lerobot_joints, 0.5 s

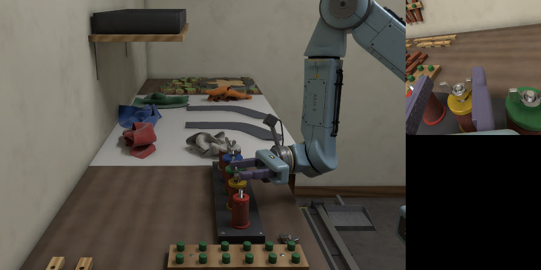R joints 37 47 13 136 106 103 -41, 555 -98 107, 96 26 -1, 26 -96 0, 48. Torso joints 468. Base. Camera 635 700 444, -1 -95 -32, -100 1 0
{"j1.pos": 36.8, "j2.pos": 47.0, "j3.pos": 13.2, "j4.pos": 136.5, "j5.pos": 105.6, "j6.pos": 102.7, "j7.pos": -40.8, "grip.pos": 67, "t1.pos": 467.7, "forward.pos": 0.0, "left.pos": 0.0, "turn_left.pos": 0.0}

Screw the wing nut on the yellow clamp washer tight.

{"j1.pos": 28.9, "j2.pos": 31.8, "j3.pos": 0.7, "j4.pos": 126.8, "j5.pos": 88.7, "j6.pos": 68.5, "j7.pos": 2.9, "grip.pos": 67, "t1.pos": 467.1, "forward.pos": 0.1, "left.pos": -0.2, "turn_left.pos": 0.0}
